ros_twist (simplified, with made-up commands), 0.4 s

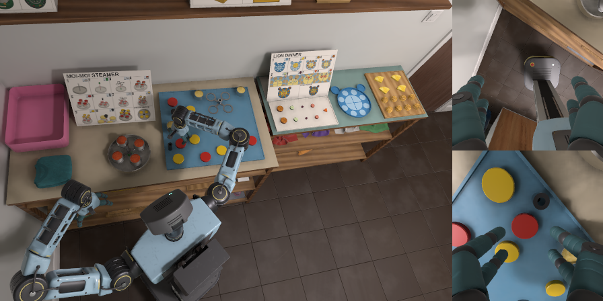R 485 -364 97, 1 0 -100, 97 25 1, 58, tips 18 -37 131, 19 37 131, -19 37 131, -19 -37 131. L 327 178 348, 0 0 -100, 0 -100 0, 112, tips 19 66 131, 19 -66 131, -19 -66 131, -19 66 131. Base. Camera -140 132 1607, 24 -38 -89, -65 -74 14

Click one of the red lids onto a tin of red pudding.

right_twist: {linear: {x: -0.001, y: -0.003, z: 0.000}, angular: {x: -0.01, y: 0.00, z: -0.02}}
right_gripper: {position: 0.058}
right_thumb: {thumb_x: 0.000, thumb_y: 0.000, thumb_z: 0.000}
right_index: {index_x: 0.000, index_y: 0.000, index_z: 0.000}
right_middle: {middle_x: 0.000, middle_y: 0.000, middle_z: 0.000}
right_ring: {ring_x: 0.000, ring_y: 0.000, ring_z: 0.000}
left_twist: {linear: {x: 0.001, y: 0.000, z: 0.000}, angular: {x: 0.00, y: 0.00, z: 0.00}}
left_gripper: {position: 0.112}
left_thumb: {thumb_x: 0.000, thumb_y: 0.000, thumb_z: 0.000}
left_index: {index_x: 0.000, index_y: 0.000, index_z: 0.000}
left_middle: {middle_x: 0.000, middle_y: 0.000, middle_z: 0.000}
left_ring: {ring_x: 0.000, ring_y: 0.000, ring_z: 0.000}
cmd_vel: {linear: {x: 0.000, y: 0.000}, angular: {z: 0.000}}
